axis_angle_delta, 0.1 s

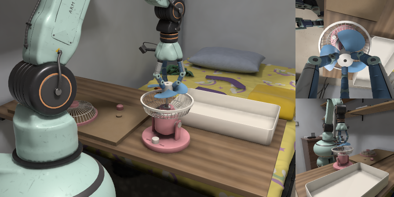R 344 -286 233, 1 0 -100, 74 -68 1, 32, tips 0 -24 146, 22 12 146, -20 11 146. Base. Camera -675 -297 628, 91 7 -41, 8 -100 0

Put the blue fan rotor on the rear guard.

position: 0.0 0.0 -0.5; gripper: 1.7; thumb: 0.0 1.5 -0.7; index: -2.1 -1.1 -1.1; middle: 1.9 -0.9 -1.0
base: 0.0 0.0 0.0
